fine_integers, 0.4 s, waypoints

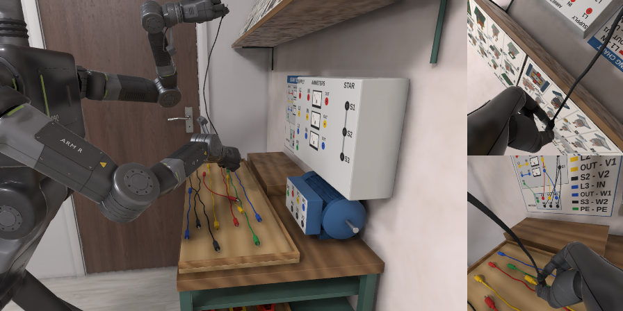R 488 235 102, -17 72 -67, 97 25 4, 1, tips 15 36 124, 16 59 125, 7 44 65, -10 41 57, -22 41 52. L 497 251 607, 75 63 21, -65 76 0, 1, tips 13 -35 125, 16 -57 126, 7 -45 66, -10 -42 58, -22 -40 53. Base. Camera 415 -754 418, 11 96 -28, 99 -11 -1
48828,23465,10211,-14576,-19220,-6886,60,1496,3581,12450,1634,5874,12549,660,4407,6499,-962,4090,5710,-2155,4071,5210,49707,25096,60661,-4748,13037,5913,144,1261,-3460,12492,1573,-5743,12634,673,-4467,6557,-1026,-4197,5848,-2190,-4038,5296,0,0,0

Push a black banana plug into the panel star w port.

48100,21657,11557,-14884,-19675,-5731,0,1696,4781,12050,1750,4834,12194,658,4456,6326,-981,4315,5567,-2140,4119,5093,49242,24711,58396,-4524,13979,5635,0,1422,-4336,12228,1727,-4911,12319,672,-4466,6567,-1032,-4206,5821,-2157,-4037,5304,-52,24,2
